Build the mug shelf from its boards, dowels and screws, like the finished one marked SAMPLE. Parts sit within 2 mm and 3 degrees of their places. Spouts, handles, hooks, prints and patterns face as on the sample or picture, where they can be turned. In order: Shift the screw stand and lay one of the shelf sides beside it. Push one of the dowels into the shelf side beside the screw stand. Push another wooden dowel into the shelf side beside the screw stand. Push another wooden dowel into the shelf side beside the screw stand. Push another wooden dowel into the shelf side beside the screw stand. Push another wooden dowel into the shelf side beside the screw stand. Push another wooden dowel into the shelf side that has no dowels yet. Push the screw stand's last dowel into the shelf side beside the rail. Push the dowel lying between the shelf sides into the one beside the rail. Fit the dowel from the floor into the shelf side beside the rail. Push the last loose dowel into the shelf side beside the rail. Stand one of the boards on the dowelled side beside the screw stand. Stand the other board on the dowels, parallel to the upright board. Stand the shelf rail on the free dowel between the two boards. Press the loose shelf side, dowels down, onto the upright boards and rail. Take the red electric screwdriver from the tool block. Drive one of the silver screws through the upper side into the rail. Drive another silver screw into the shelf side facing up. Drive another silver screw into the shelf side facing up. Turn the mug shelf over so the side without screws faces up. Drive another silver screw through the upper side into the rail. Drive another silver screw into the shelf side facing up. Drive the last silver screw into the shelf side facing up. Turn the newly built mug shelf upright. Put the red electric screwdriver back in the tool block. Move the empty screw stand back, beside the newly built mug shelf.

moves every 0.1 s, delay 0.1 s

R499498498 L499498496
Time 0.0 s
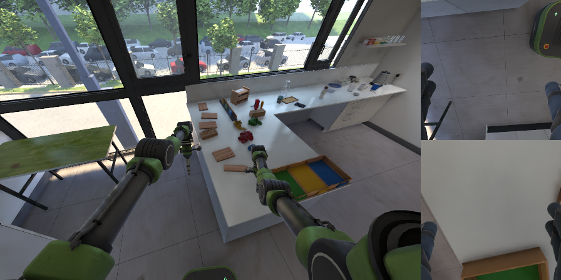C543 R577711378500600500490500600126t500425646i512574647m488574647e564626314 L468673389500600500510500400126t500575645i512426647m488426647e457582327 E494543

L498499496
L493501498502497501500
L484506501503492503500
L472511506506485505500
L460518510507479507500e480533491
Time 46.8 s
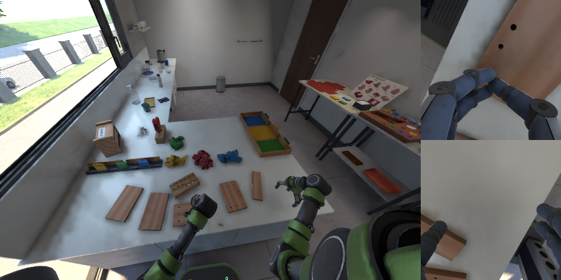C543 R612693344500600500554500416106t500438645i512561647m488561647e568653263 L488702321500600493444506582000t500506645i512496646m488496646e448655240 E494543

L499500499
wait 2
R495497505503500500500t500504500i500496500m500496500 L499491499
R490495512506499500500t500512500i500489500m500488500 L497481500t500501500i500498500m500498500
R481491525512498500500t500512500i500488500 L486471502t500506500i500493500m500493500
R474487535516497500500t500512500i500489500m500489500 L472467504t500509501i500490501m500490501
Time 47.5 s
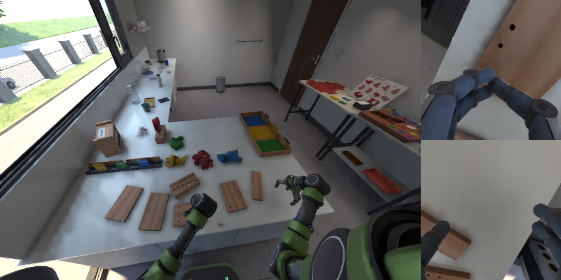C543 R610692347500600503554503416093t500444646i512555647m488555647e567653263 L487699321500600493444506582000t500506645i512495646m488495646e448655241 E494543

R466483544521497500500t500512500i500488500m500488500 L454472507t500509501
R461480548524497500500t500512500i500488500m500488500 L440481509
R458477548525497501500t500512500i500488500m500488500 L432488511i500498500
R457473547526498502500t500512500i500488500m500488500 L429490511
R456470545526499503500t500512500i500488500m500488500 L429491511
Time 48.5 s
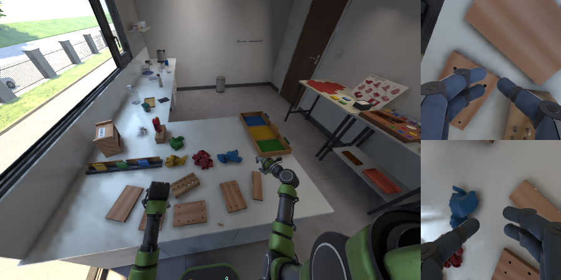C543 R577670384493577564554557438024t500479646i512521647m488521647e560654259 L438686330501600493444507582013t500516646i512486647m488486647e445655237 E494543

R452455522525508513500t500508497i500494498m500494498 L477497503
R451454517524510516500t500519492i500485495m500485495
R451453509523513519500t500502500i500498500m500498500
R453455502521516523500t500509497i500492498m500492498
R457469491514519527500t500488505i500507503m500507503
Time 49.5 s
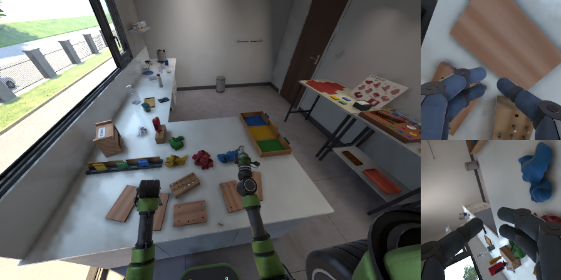C543 R542648385499544590487589456017t500482645i512516646m488517646e556655245 L431685332500600493444506582013t500516646i512486647m488486647e446655239 E494543

R474542458477511514500
R474544454476509512500
R474543451475508510500
R475542449475506508500
R476540447474504506500
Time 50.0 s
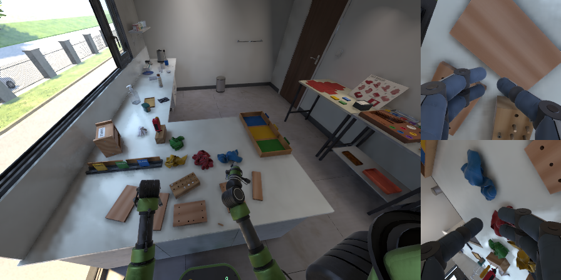C543 R531667367501571571464566434018t500482645i512517646m488517646e559655239 L431685332500600493444506582013t500516646i512486647m488486647e446655239 E494543

R478537445474502504500
R479534443474501503500
R481532442474499501500
R482529440474498500500
R484527438474497499500
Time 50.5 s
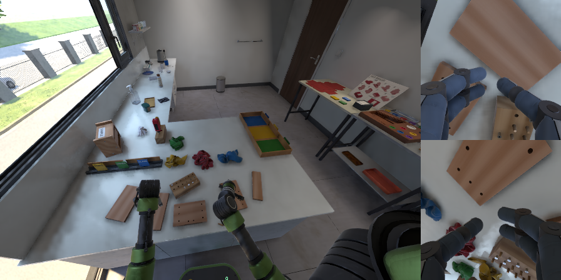C543 R522682344498591541459537416018t500482645i512517646m488517646e563654236 L431685332500600493444506582013t500516646i512486647m488486647e446655239 E494543

R486523437475497499500
R489519440476497498500
R491516446478496498500
R493512457483497498500
R495508470488498499500
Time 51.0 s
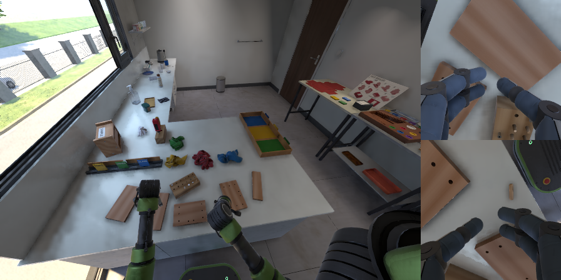C543 R517692319499600508464507407018t500482645i512517646m488517646e567653235 L431685332500600493444506582013t500516646i512486647m488486647e446655239 E494543

R498504483493499499500
hold
hold
hold
hold
hold
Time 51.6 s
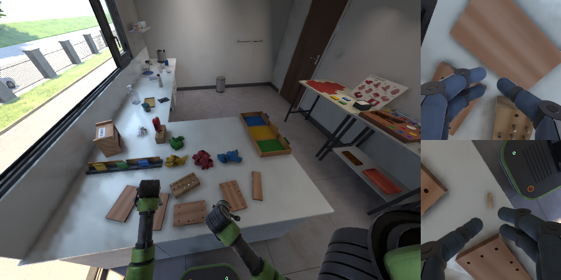C543 R516693313500600500465500406018t500482645i512517646m488517646e568653235 L431685332500600493444506582013t500516646i512486647m488486647e446655239 E494543

hold
R499499499 L501499499
hold
hold
R500500499
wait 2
Rt500499501i500501501m500501501
Rt500489504i500511504m500511504
Rt500469505i500531505m500531505
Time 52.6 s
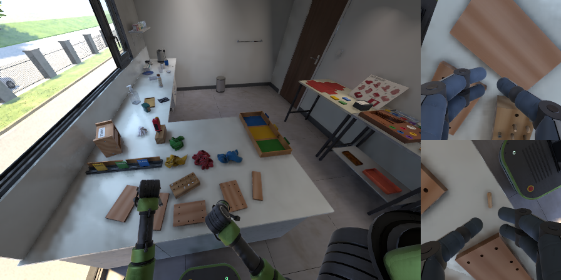C543 R516693313500600500465500406019t500481646i512517647m488518647e568653235 L431685332500600493444506582013t500516646i512486647m488486647e446655239 E494543

Rt500457502i500547501m500547501
Rt500458498i500546497m500546497
Rt500469495i500532495m500531495
hold
hold
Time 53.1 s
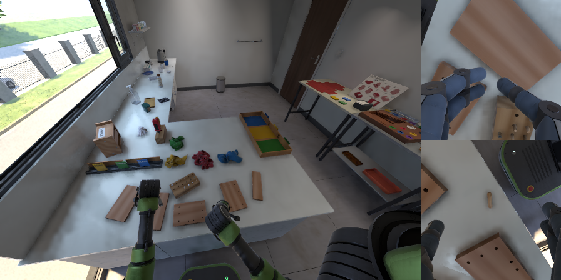C543 R516693313500600500465500406123t500430647i512571648m488571648e568653235 L431685332500600493444506582013t500516646i512486647m488486647e446655239 E494543

Rt500497499m500502499
Rt500505499i500495499m500495499
Rt500511500i500488500m500489500
Rt500511500m500489500
Rt500511499i500490499m500489499
Rt500511499i500490499m500490499
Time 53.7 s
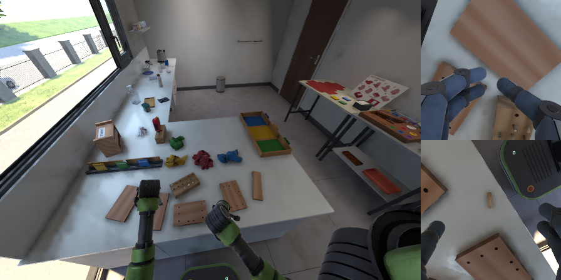C543 R516693313500600500465500406109t500436646i512563647m488562647e568653235 L431685332500600493444506582013t500516646i512486647m488486647e446655239 E494543

Rt500511500i500490500m500489500
Rt500512500i500488500m500488500
Rt500513497i500488499m500488498
Rt500512494i500489496m500488494
Rt500513487i500488489m500487487
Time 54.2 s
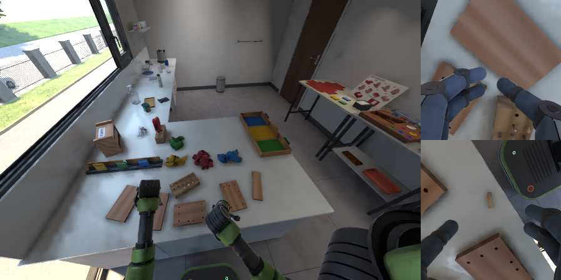C543 R516693313500600500465500406074t500454644i512546646m488545646e568653235 L431685332500600493444506582013t500516646i512486647m488486647e446655239 E494543

Rt500512486i500487485m500488486
Rt500511490i500489488m500489490
Rt500511495i500490493m500490495
Rt500510499i500490498m500490499
Rt500512499i500488499m500488499
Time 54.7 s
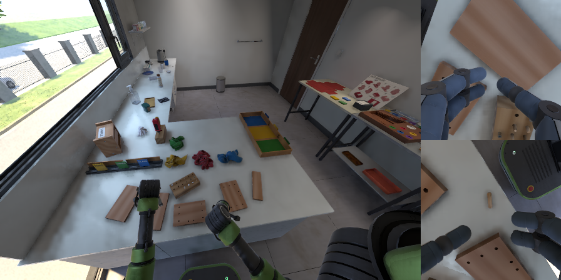C543 R516693313500600500465500406038t500472630i512528631m488527631e568653235 L431685332500600493444506582013t500516646i512486647m488486647e446655239 E494543

Rt500504498i500496499m500496499
Rt500501500i500499500m500499500
Rt500502500i500499500m500499500
Rt500512495i500491497m500491497
Rt500503500i500495500m500496500
Rt500507497i500494498m500494498
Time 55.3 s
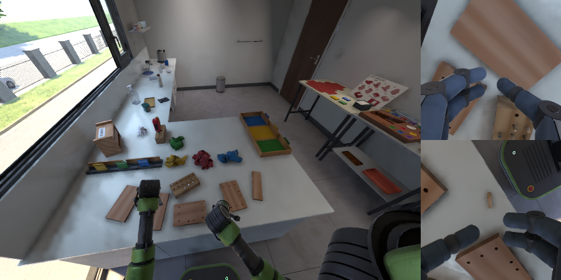C543 R516693313500600500465500406020t500482628i512520630m488519630e568653235 L431685332500600493444506582013t500516646i512486647m488486647e446655239 E494543

Rt500496503i500501502m500502502
Rm500502501
hold
hold
R501508499
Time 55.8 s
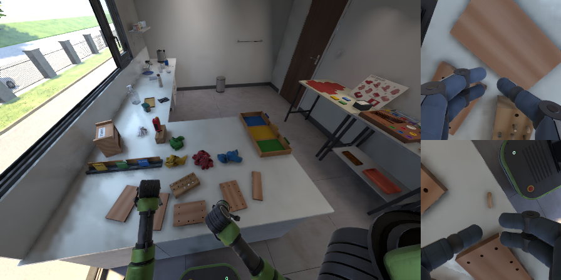C543 R516693313500600500465500406017t500482629i512517631m488517630e568653235 L431685332500600493444506582013t500516646i512486647m488486647e446655239 E494543

R501516499
R501526499
R501530500500501501500
R501530500
R501527499
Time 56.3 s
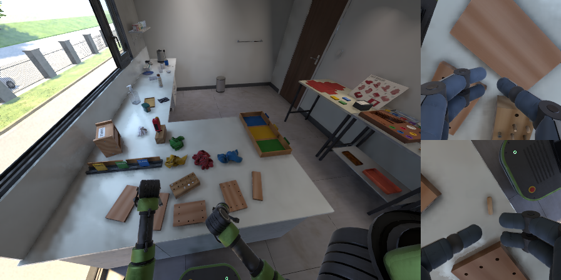C543 R516702313500600500465500406018t500482629i512517631m488517631e569653234 L431685332500600493444506582013t500516646i512486647m488486647e446655239 E494543

R501518499
R501509499501500500500
hold
hold
hold
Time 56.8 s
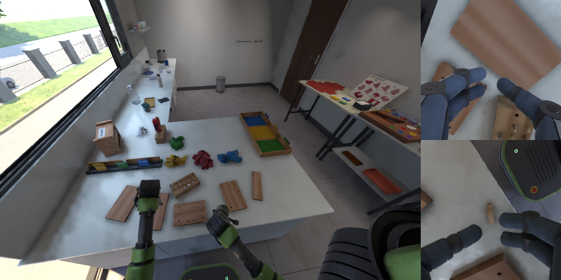C543 R516708313500600500464500407018t500482629i512517631m488517631e569653234 L431685332500600493444506582013t500516646i512486647m488486647e446655239 E494543

R498504500500501500500
R497510500
R496515501
R497516501500501500500
R498514501
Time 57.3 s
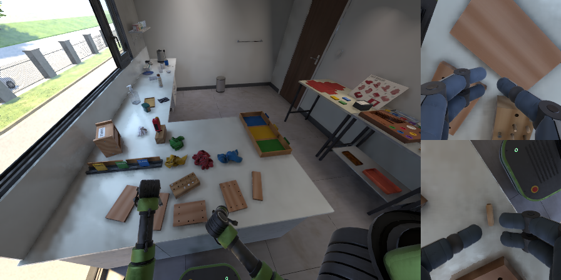C543 R515711313500600500464500407018t500482629i512517631m488517631e569653234 L431685332500600493444506582013t500516646i512486647m488486647e446655239 E494543

R498512500
hold
R500504499
hold
hold
